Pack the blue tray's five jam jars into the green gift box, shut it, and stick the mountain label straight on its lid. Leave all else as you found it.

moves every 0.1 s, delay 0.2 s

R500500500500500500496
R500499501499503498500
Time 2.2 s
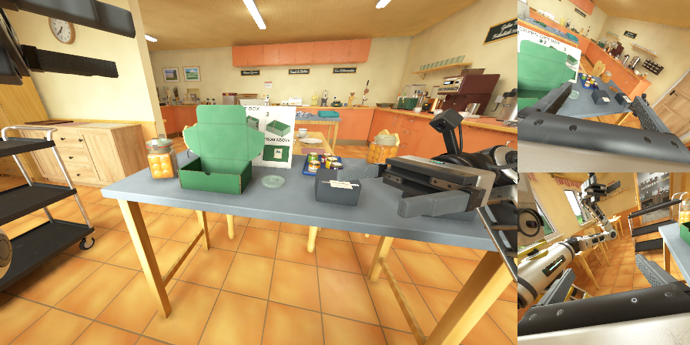C523 R537535308402507483484511598110e602583268 L458492317570507572571475434110e398555293 E506523

R501498502498508496494
R501497504498512494500
R502496505497515492494
R502495505497517491500
R503494505497517491495
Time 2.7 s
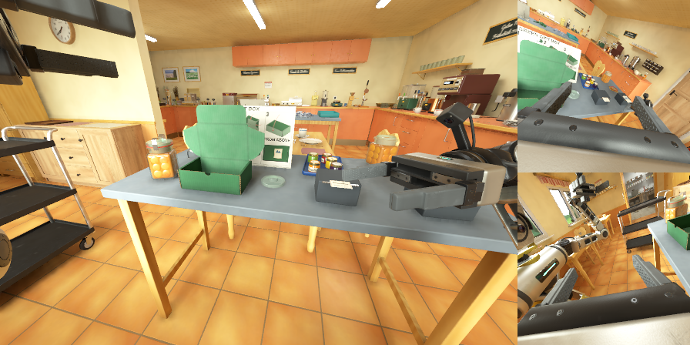C523 R537534309401515498501515599094e607580265 L458492317570507572571475434110e398555293 E506523

R503495505497517492500
R503495505496517492494
R504495505496517491500
R504495505497517491494
R504495505497517491500
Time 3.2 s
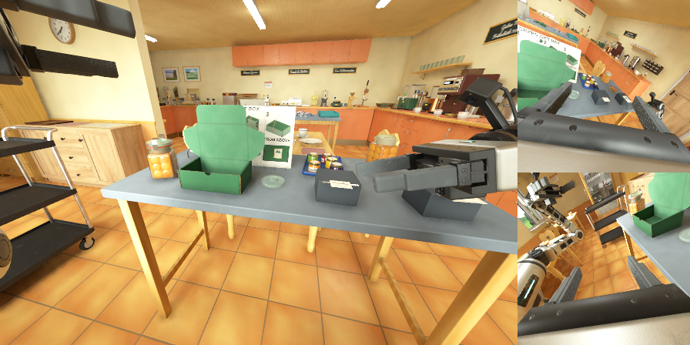C523 R539531312409532527534519592083e616570260 L458492317570507572571475434110e398555293 E506523

R505495505497517491495
R506495504497517491500
R505495504496517492500
R505495503496517492500
R506495503497517491500
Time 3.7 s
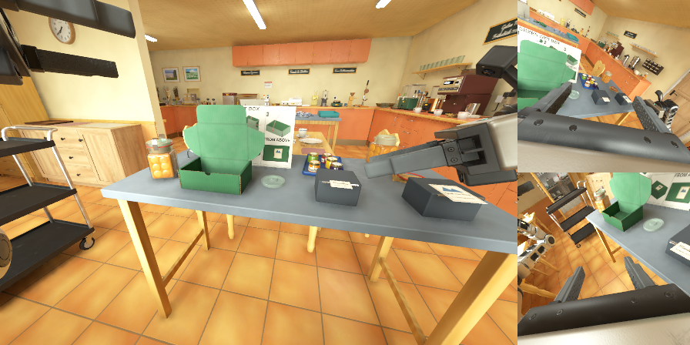C523 R542528314428547551564516575072e620557260 L458492317569507572571475434110e398555293 E506523

R506495503497517491500
R506494503496517491497
R506494503496517491500
R506494503497517491500
R506495502497515492500
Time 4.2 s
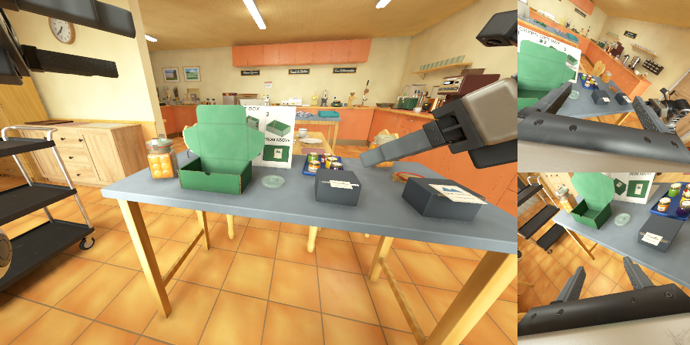C523 R545525316456561566586507551069e617544267 L458492317569507572571475434110e398555293 E506523

R505496501498513493500
R503497501498508496500e495486505
R501499500499503498500
hold
hold
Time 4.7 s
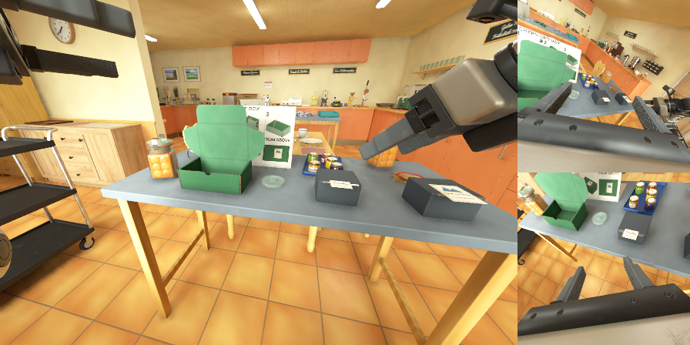C523 R547524317475567570594500533069e614535271 L458492317569507572571475434110e398555293 E506523

hold
R500497500 L500497500
R500490500e500490500 L500491500e500491500
R499482500e500481499 L500482500e500482500
R500476500e499477500 L500476500e500476501
R500479500e499481501 L500479500e500478501
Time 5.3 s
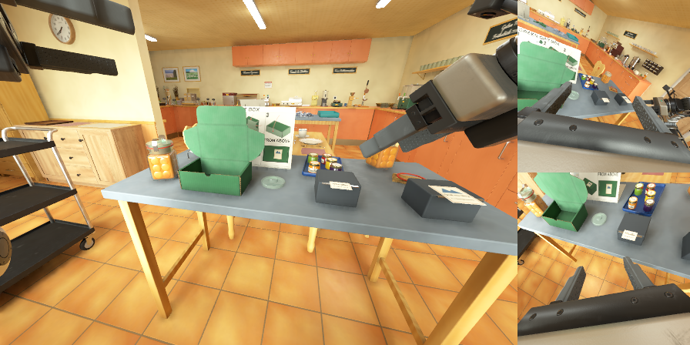C523 R547523317475567570594500533069e613534271 L458491317570507572571475434110e398554293 E506523

R500482500e499483501 L500482500e500482500
R500483500e500483500 L500483500e500483499
R500483500e501482499 L500483500e500483499
R500487500e502484498 L500487500e500488499
hold
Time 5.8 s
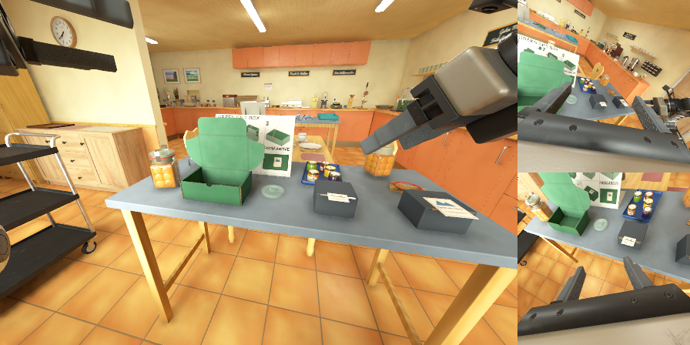C523 R547522317475567570594500533069e613534271 L458490317570507572571475434110e398554293 E506523

hold
hold
hold
hold
B500500501
B502500505
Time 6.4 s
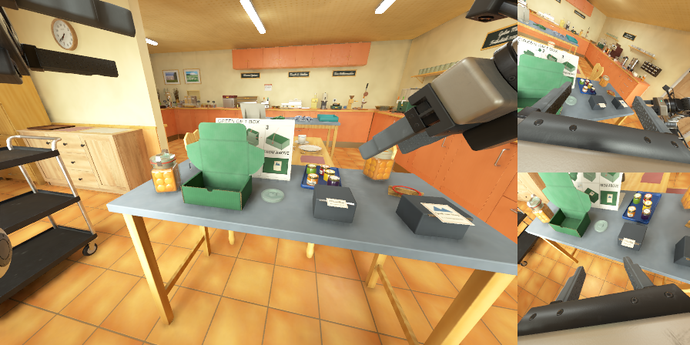C523 R547523317476567570594500533069e614535271 L458492317570507572571475434110e398555293 E506523

B505500513
B508500522
L499500500 B510500530
R499500500 B513501538
B515501546
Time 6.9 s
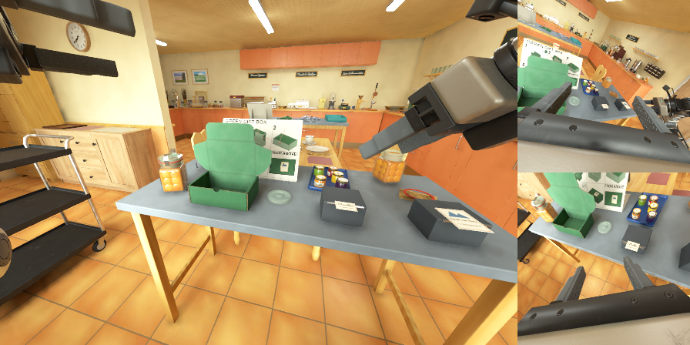C523 R547523317475567570594500533069e614535271 L458492317570507572571475434110e398555293 E506523

R499500501 B518501553
B520501559
B522501565
B524501570
R499500500 L499500500 B525502574
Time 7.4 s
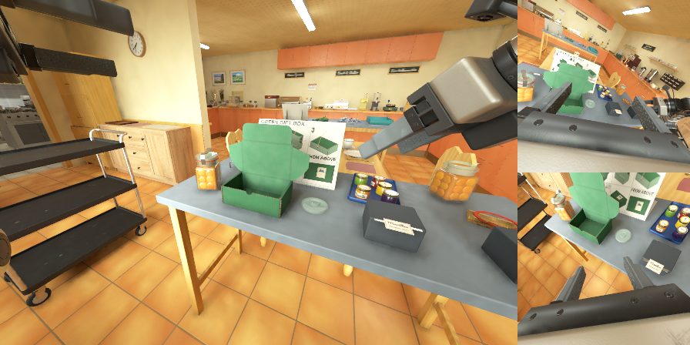C523 R546523317475567570594500533069e613535271 L457492317569507572571475434110e398555293 E506523

B526502578
B527502581
B528502583
B529502584
B529502584
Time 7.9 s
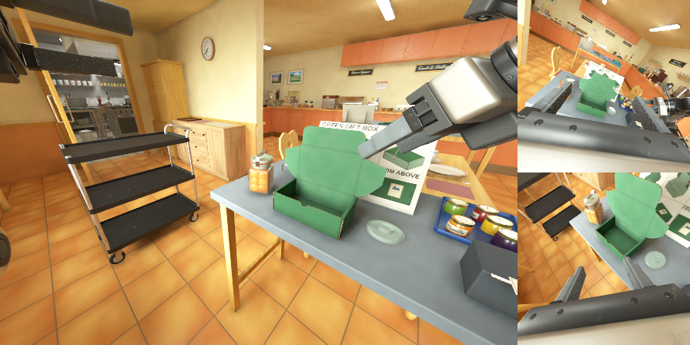C523 R546523317475567570594500533069e613535271 L457492316569507572571475434110e397555293 E506523

B528502584
B528502582
B527502580
B526502576
B524502572
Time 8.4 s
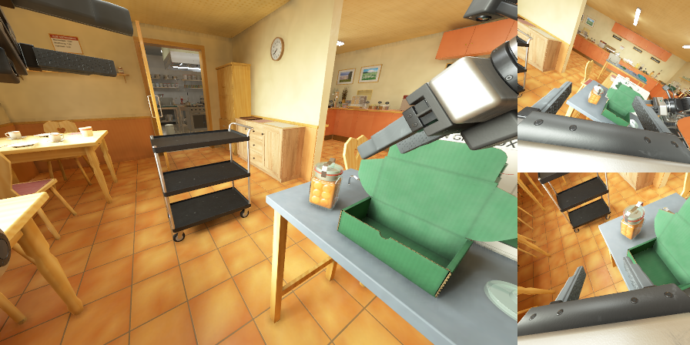C523 R546523317475567570594500533069e613534271 L457492317569507572571475434110e398555293 E506523

B523502568
B521501563
B519501556
B517501549
B514501542
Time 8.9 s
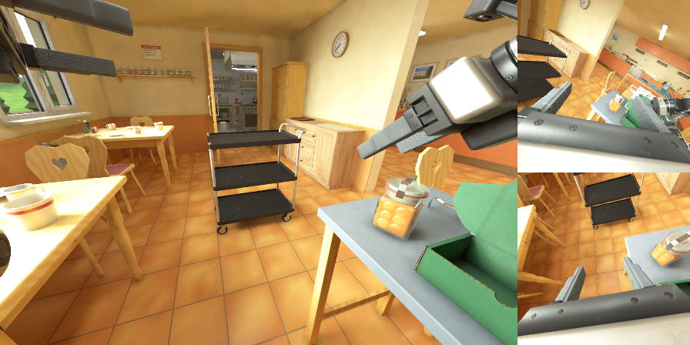C523 R546523317475567570594500533069e613534271 L457492317570507572571475434110e398555293 E506523

R501500500 B512500535
L501500500 B509500527
B506500518
R501500499 L501500500 B503500509
B501500501
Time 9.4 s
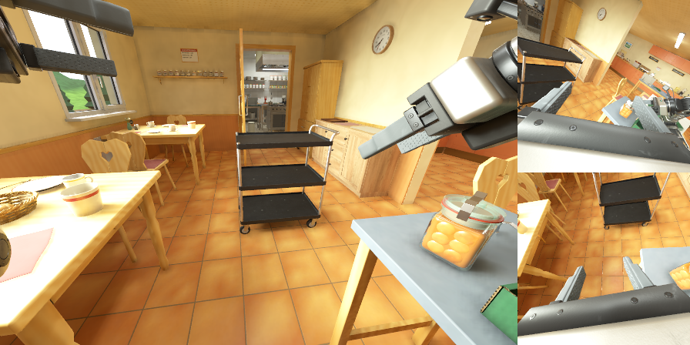C523 R547523317475567570594500533069e614535271 L457492317570507572571475434110e398555293 E506523

B502500493
B503500485
B505500478
L501500500 B507500470
B509499463
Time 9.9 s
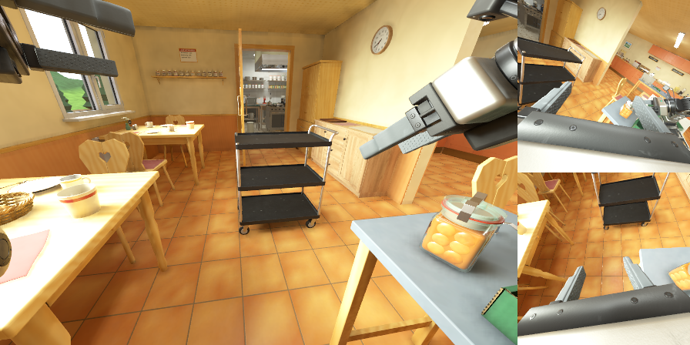C523 R547523317476567570594500533069e614535271 L458492317570507572571475434110e398555293 E506523

L501500501 B510499456
R501500500 B512499449
R501500499500501500500 B513500443
R500500500 B514500437
R500500500 B515499432
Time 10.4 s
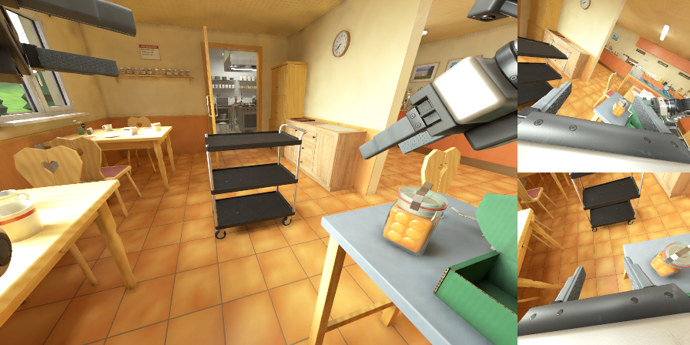C523 R547523316476567570594500533069e614535271 L458492317570507572571475434110e398555293 E506523

L501500500 B516499428
B517499424
B518499421
B519498418
B519498416
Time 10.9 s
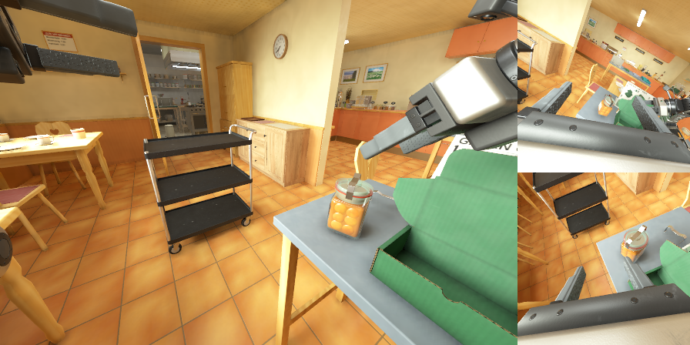C523 R547523316476567570595500532069e614535271 L458492317570507571571475434110e398555293 E506523

B519498415
B519499415
B519499415
B519499416
B519498418
